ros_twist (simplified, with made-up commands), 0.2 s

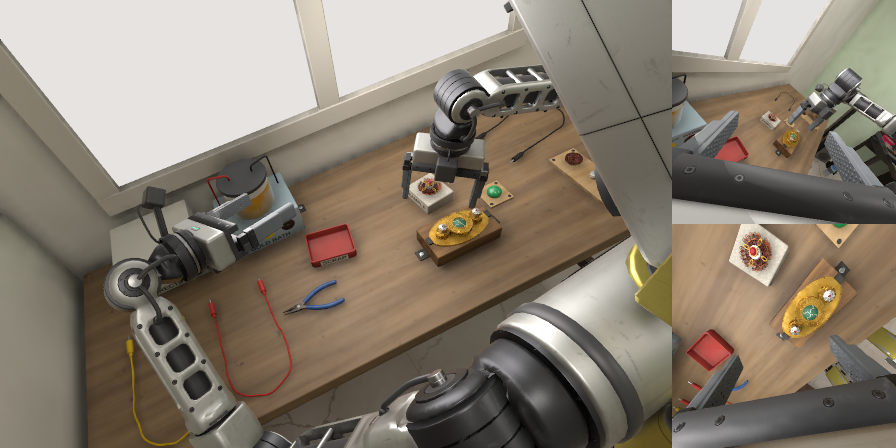R 413 -35 151, 5 11 -99, -68 -72 -11, 110. L 457 262 288, 30 -93 -21, -87 -36 34, 110. Base. Camera 4 308 737, 61 -20 -77, -49 -86 -16

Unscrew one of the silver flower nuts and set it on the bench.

right_twist: {linear: {x: -0.032, y: -0.017, z: -0.062}, angular: {x: -0.35, y: 0.18, z: -0.40}}
right_gripper: {position: 0.110}
left_twist: {linear: {x: 0.000, y: 0.000, z: 0.000}, angular: {x: 0.00, y: 0.00, z: 0.00}}
left_gripper: {position: 0.110}
cmd_vel: {linear: {x: 0.000, y: 0.000}, angular: {z: 0.00}}
